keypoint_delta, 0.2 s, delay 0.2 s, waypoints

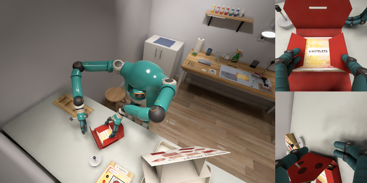R -340 931 518, 23 71 -66, -24 70 67, 59, tips 0 -39 138, 12 37 138, -12 37 138. L -164 935 545, -55 75 -36, -52 3 85, 104, tips 0 61 146, 12 -60 147, -12 -60 147. Base. Camera 981, 5 68 73, 100 -7 0

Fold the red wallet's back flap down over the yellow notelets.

R531508484501498497499504503t500500499i500500500m500501500 L498508502503506498508496492t500501501i500500500m500501500 B500500500
